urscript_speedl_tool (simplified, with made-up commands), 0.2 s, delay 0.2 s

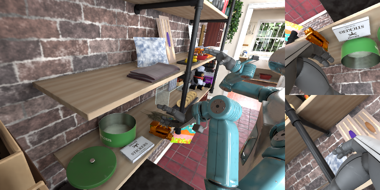R 360 92 732, -88 -8 -47, -40 -42 82, 96, tips 15 -12 123, 21 106 124, 4 106 125. L 86 284 474, -87 1 49, -25 -87 -43, 81, tips 15 1 124, 21 -95 125, 4 -95 125. Camera 524, 1 40 92, 100 -3 0

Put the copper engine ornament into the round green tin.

right: speedl(in_tool([0.000, 0.000, 0.000, 0.00, 0.00, 0.00]), a=5)
right: rq_move(0)
right: set_thumb([0.000, 0.000, 0.000])
right: set_index([0.000, 0.000, 0.000])
right: set_middle([0.000, 0.000, 0.000])
left: speedl(in_tool([-0.017, -0.120, 0.026, 0.15, 0.29, -0.59]), a=5)
left: rq_move(39)
left: set_thumb([0.000, 0.000, 0.000])
left: set_index([0.000, 0.000, 0.000])
left: set_middle([0.000, 0.000, 0.000])
